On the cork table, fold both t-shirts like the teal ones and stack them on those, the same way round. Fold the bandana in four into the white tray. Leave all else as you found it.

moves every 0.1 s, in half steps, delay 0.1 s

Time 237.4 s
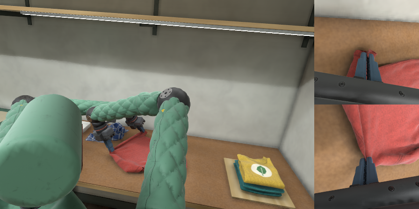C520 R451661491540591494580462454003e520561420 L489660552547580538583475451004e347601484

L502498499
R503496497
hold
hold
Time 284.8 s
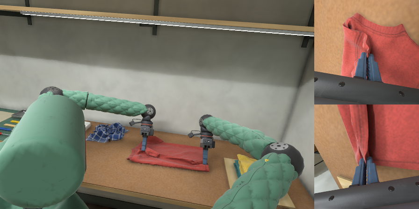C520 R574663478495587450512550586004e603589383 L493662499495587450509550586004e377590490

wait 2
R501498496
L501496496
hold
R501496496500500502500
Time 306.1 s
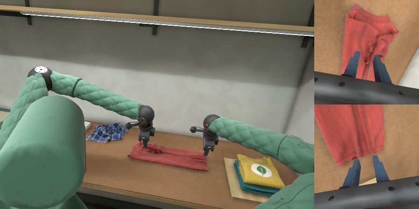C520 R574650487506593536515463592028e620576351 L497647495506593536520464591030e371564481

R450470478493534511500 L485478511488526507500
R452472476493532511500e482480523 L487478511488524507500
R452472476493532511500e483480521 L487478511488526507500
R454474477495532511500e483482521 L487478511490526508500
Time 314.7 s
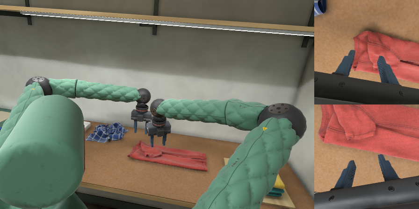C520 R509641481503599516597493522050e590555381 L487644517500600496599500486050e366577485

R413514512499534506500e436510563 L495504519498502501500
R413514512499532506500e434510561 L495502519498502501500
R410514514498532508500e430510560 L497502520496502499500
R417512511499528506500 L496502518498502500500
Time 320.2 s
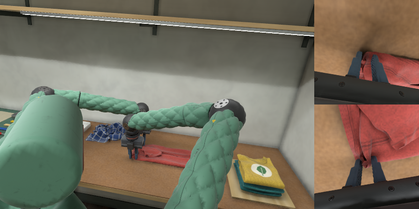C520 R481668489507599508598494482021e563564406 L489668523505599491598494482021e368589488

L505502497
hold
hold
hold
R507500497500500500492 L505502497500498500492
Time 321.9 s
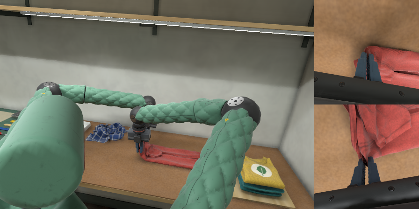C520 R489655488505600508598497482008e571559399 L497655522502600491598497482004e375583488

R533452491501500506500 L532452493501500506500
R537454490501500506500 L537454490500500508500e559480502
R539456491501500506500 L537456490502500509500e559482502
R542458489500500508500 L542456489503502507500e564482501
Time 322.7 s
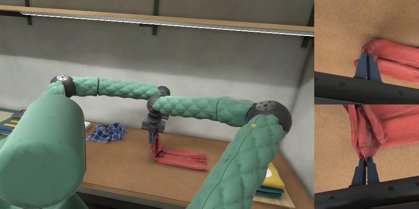C520 R503640485496600509598506483005e585556386 L510640519493600493598505482004e392573487

L499496498
hold
R503496497
R503496497
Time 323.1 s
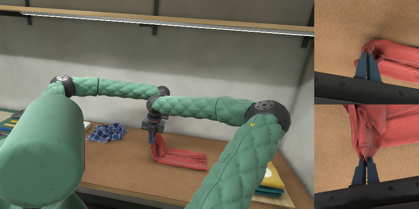C520 R503640485496600509598505483005e585556386 L510640519493600492598505482004e392573487

R503496495 L503496497
hold
hold
hold
hold
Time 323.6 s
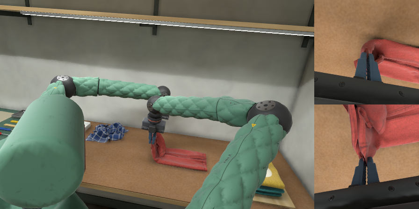C520 R504640485496600509598505483005e586556385 L510640519493600492598505482004e393573487

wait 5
R520484494501500504500 L518486494501500504500
R539472491502500509500 L537474490500500508500
R555468486503500513500e545522465 L553468486501502513500e583488495
R553474486502500511500 L552470488504502511500e584488493
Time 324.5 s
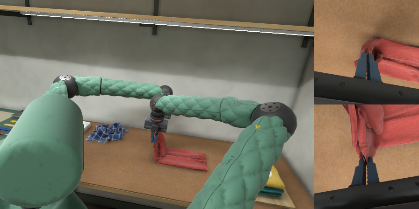C520 R507637484493599510598508483005e590557382 L514638518491599492598508482004e398572487

R552476488502500511500 L550474489504500511500e582492491
R550478489502500511500 L545478490502500511500e584498491
R550484487501500513500 L548484489502500511500
R552486488501500513500 L552486488504502511500
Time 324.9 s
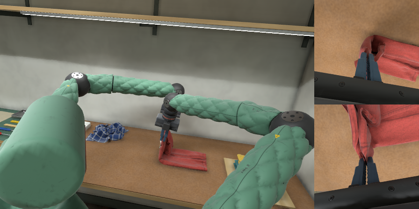C520 R518633482485598511597516483005e599559373 L525633517483598494597516482004e412568485

R554492488502500511500 L555492486503502513500
R552494488502500511500 L550494487501500513500e592512485
R552498488502500511500 L548498489502500511500e590512482
R550502487502500511500 L548500489504500511500e589518480
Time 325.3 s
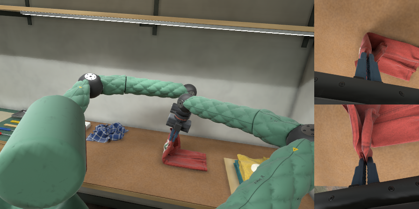C520 R530632480477597512595525483005e608565365 L536631514474596495595525481004e428567482

R550506487502498511500 L548506489504500511500e589526480
R548508489502498511500 L547510491502500511500e589528478
R545512490502500511500 L543514492502502511500
R545516490502500511500 L544518490502502509500
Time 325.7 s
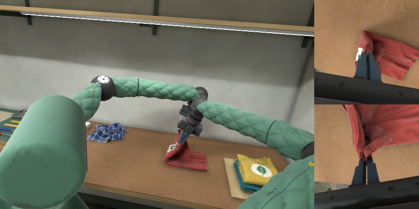C520 R541633477470594513593532484005e615571357 L546633512467594496593532482004e443569478

R544520490502500511500e523542483 L541518491502500509500
R541524491502500509500e520540484 L539522493502500509500
R537524492502500509500e517540490 L537526492502500509500
R537530492500500508500 L535530492503500507500
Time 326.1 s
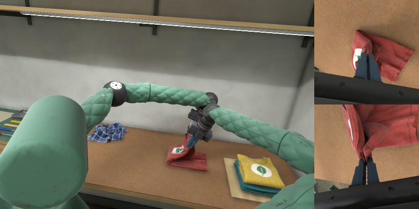C520 R551638475463592514591539485005e620578351 L556638511460592497590539481004e457573473

R535530492501500506500 L533532491503500507500
R532534493501500504500 L528534494501502506500
R529536492501500504500 L526534494501502504500e566550472
R524536493501500504500 L524538493501500504500e565552470
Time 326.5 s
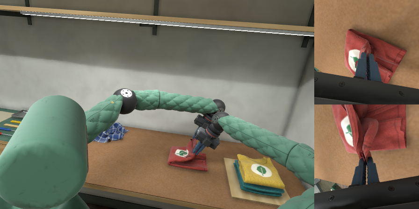C520 R559645474458590515589544485005e624585347 L564645509455589498588544482004e468580469

R524538493501500504500 L522538493e562554471
R522540495 L520540494501500502500e557558474
R517542496500500502500 L515542495e553558477
R513540497 L514542495e548558478
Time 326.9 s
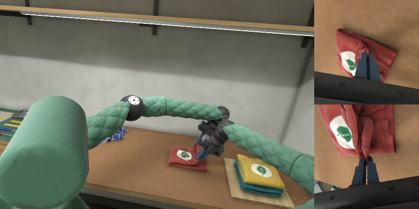C520 R565654473456588515587546486005e627591344 L569654508453588498587546482004e476586465

R507524497 L504524499e539544482
L499508498
R499496498
R499496498
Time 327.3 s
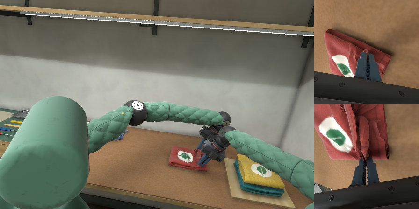C520 R567660472455588515587547485005e627594343 L572660508453588499587546482004e479590464

L498496500500500502500
L498498500
R496498501
R493498503
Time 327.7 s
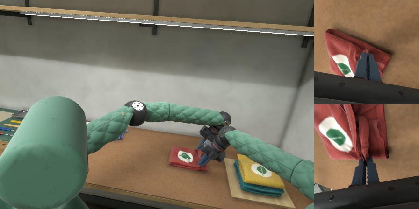C520 R567660472455588515587547485005e627594343 L572660508452588498587547482004e480591463

hold
hold
R496498499
hold
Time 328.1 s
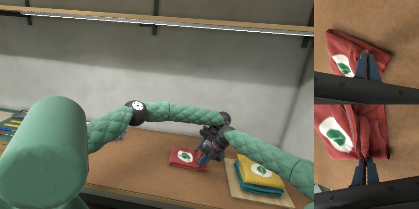C520 R566660473455588515587547485005e627594344 L572660508452588499587547482004e479591464

R498498500 L498498500
R507500497 L510500500
R518502494e501512502 L522502501
R516502493e502512500 L519502498
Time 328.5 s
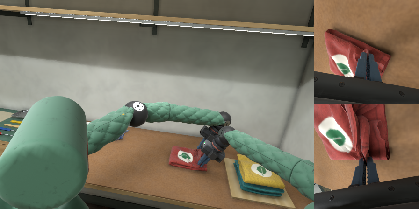C520 R567660472455588515587547485005e627595344 L573660508452588498587546482004e481592463

Re498508510
hold
L494496501
hold
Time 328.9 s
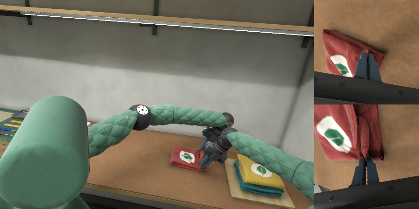C520 R569661472455588515587547485005e628594343 L576660508452588499587547482004e484594460

hold
hold
hold
hold
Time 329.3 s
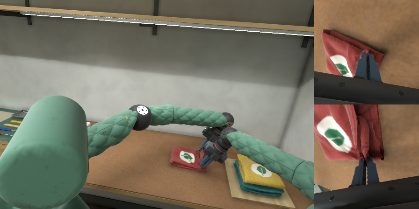C520 R569661472455588515587547485005e628594343 L576660508452588499587547482004e485594460

hold
R499494498500500500530 L496496499500500500531
hold
L497498497
R498498500 L499500498
R511498498 L509500496
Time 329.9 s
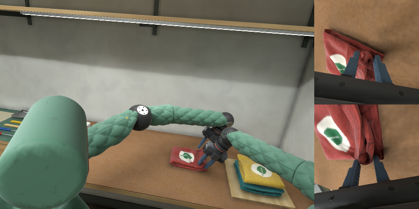C520 R569661472455588515587547485035e628594342 L576660508452588498586547482035e485594460

R524496495 L520496494500500498500
R534490494499500494500 L531490491500500492500
R537482492498500483500 L533482491498500483500
R530466495496500472500 L529470492496500474500
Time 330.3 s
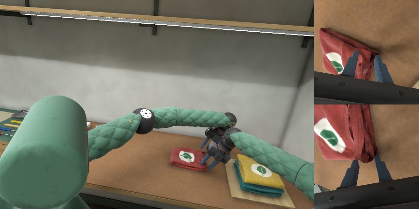C520 R574661471456589515588546485035e628595341 L581660507454589498588545482035e489596456

R524454495496502466500e480444522 L521456497496498466500
R511448498495502462500 L511450498497498462500
R502450499495502462500 L500450500495498462500e444474538
R487464501494502466500 L485464501494498464500
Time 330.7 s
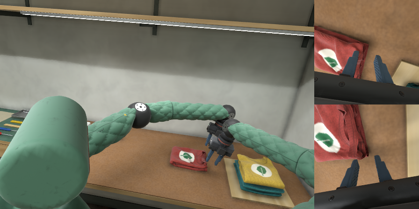C520 R580653470477597512596524484035e625582342 L586653507475597495595524481035e481590462

R479478501495502470500 L477478501495498470500
R481490502498500481500 L482490500496500483500
L492494498497500493500
hold
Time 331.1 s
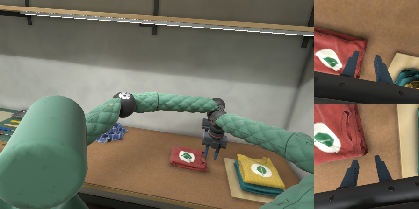C520 R577648471498600509598504482035e620573347 L584648507495600492598504481035e466584472

hold
hold
hold
L494496501
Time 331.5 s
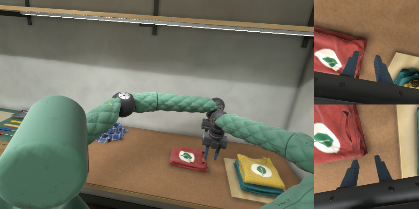C520 R577648471498600510598504482035e620573347 L584648507495600492598503482035e465584472

R496496499 L492496500
R494496501 L490496500
L492496500
hold
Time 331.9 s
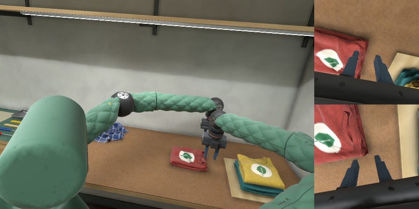C520 R577648471498600510598504482035e620572347 L583648507495600492598503482035e464584473

hold
R488512505500500502515 L488510499500500502515
R481526512499500506500 L478526497499500506500
R478534515500500508500 L474534498496500507500
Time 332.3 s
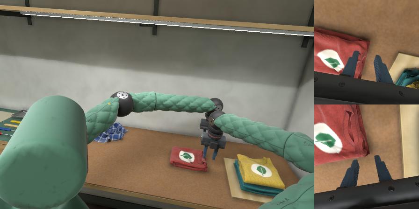C520 R575650472497600509598505482035e620573348 L581649507494599491598504482045e463584473

R480532514503500507500e496528526 L476532496496500507500e516530500
R486526505 L484526496e519526496
R492520500 L493522496e522528495
R499518498 L497520497
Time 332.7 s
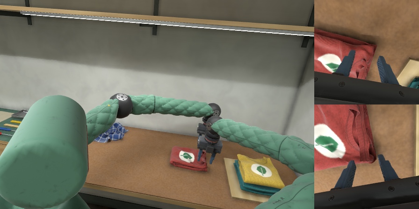C520 R572657474493599510598509482050e620577352 L578656507490599490598508482050e462587474

R498520500 L498520500
R498522500 L498520500
R498520500 L498518500
R498510500 L496510499
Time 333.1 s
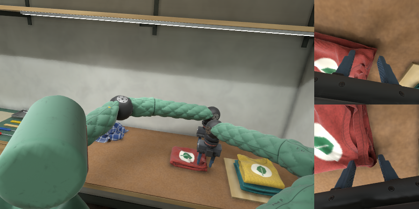C520 R572662474493599510598509482050e620579352 L578661507490599489598508482050e462590475

hold
hold
hold
hold
R498498500
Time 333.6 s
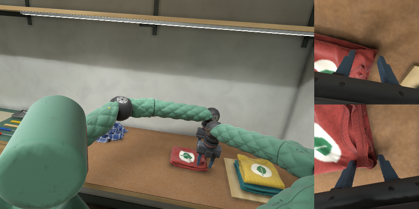C520 R572663474493599510598509482050e620580352 L578662507490599490598508482050e462591475

R500498498 L500498498
R502500499 L502498499
L500498498
hold
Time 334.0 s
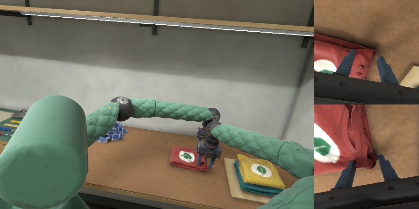C520 R573663474493599510598509482050e620580352 L578663507490599489598508482050e463591475

hold
hold
R498500500 L498502500
R499506498 L498508500
R499510498 L496512499
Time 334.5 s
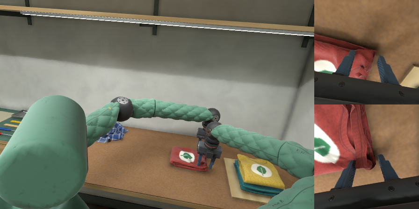C520 R573664474493599510598509482050e620581352 L578663507490599490598508482050e463591475

R498510500 L496510499
R496508499 L496508499
R496508499 L499508498
R498510500e496512516 L499510498e525522489
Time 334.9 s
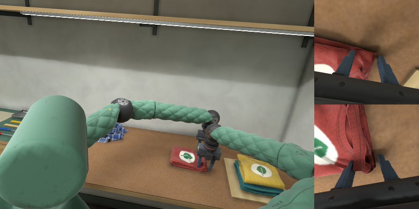C520 R573666474493599510598509482050e621582353 L578666507490599489598508482050e463593475

R498508500 L498510500
R498504500
L496504499
hold
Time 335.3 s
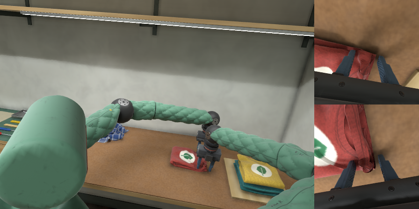C520 R573667474493599510598509482050e621582353 L578668507490599489598508482050e463593475

hold
R492502500500500500485 L490502500500500500485
R485502501 L485502501
L487502501
R496502499499500498497
